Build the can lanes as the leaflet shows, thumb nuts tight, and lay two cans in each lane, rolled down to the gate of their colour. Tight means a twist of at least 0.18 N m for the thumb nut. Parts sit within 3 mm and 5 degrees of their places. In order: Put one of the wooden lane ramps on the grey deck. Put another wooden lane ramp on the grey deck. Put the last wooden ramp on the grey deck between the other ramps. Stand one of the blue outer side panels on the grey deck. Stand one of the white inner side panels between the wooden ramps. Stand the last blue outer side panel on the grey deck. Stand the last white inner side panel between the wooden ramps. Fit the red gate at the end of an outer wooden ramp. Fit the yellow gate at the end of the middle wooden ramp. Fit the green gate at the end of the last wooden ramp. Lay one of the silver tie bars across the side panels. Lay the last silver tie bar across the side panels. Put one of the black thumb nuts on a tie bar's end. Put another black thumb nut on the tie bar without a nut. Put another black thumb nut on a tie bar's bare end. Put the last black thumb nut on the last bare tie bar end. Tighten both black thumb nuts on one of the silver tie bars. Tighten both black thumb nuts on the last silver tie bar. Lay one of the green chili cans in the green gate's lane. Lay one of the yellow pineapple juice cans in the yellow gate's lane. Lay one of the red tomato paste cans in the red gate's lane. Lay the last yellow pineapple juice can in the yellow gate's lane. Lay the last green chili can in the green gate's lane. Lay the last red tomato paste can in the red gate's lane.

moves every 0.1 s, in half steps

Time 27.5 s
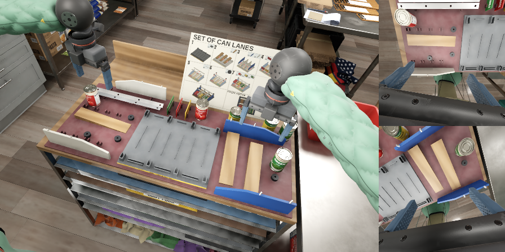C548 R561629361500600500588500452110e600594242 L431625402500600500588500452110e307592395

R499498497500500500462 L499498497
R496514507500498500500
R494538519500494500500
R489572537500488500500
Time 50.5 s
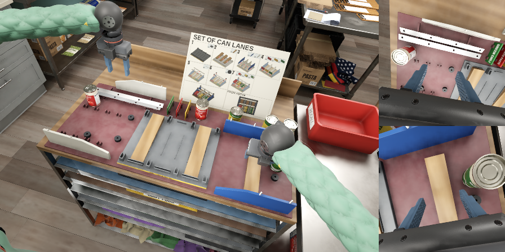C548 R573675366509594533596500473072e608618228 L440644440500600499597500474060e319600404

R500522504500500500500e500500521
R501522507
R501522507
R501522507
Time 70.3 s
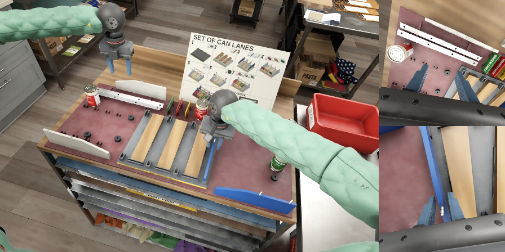C548 R534674378500600499404500527026e591587270 L442647443500600499600500494046e321601405

R501400494 L533534532502420501500e549494516
R508402486 L536534534501412498500e553494516
R519420474 L533536535501412498500e555498517
R539440446 L536536534502412501500
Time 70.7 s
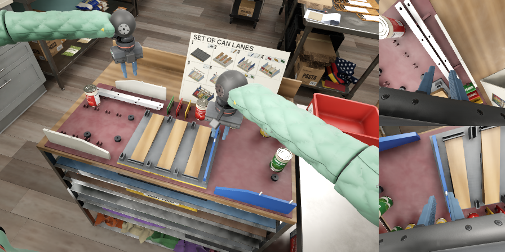C548 R536655375500600500404500527026e590581263 L449655451500600499583500555030e329599407

R560454421e525510418 L536534534502414501500
R572468403e530522400 L535532531500418500500
R572474398e530530397 L530526528501426498500
R572478398e528540396 L521522523503442499500
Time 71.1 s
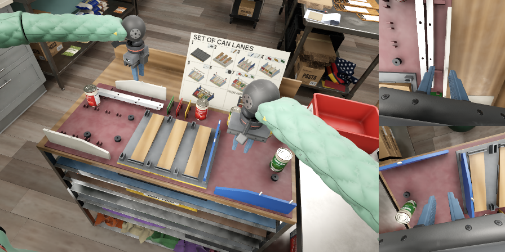C548 R551648355500600500404500527026e596584240 L456662458500600499540501592030e338598410

R573478401e524544399 L514516517503460499500
R568480407e519546408 L505508507500478500500
R558480420e512540424
R542486441 L497498501
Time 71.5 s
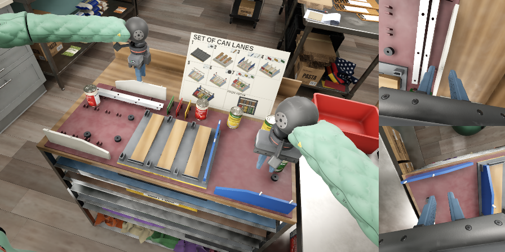C548 R566645337500600500404500527026e600594218 L458664460500600500526501596030e341598411

R527490460
R511494481 L497498501
hold
hold
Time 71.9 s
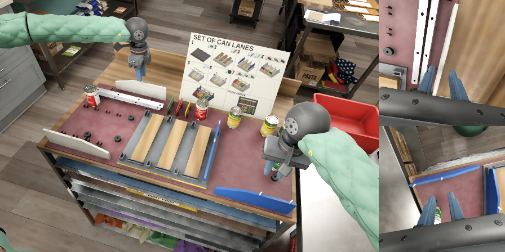C548 R568644334500600500404500527026e601597212 L458664460500600500527500596030e341598411

hold
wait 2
R496496500
L496496500
hold
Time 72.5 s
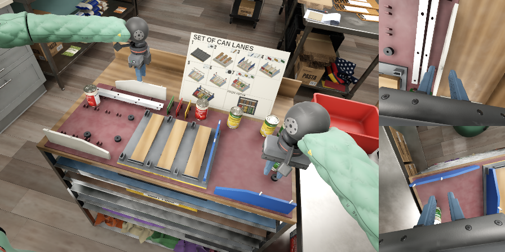C548 R568644334500600499404500527026e601597212 L458664460500600500527500596030e341598411

hold
L497498498
hold
L497510498
L498532499
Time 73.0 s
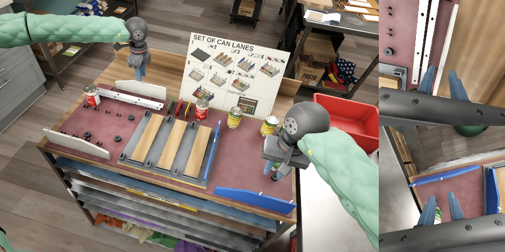C548 R568644334500600499404500527026e601597212 L458664460500600500527500596030e340599411

R496496500 L498548499
L497546501
L496538500e513518510
L497530498e514512508
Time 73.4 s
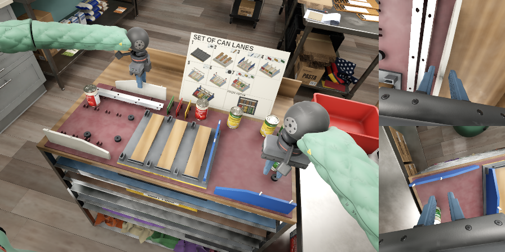C548 R568644334500600499404500527026e601597212 L457675460500600499527501596030e341602412

L497524496
L497526496
L498526499
R498496499 L497526501
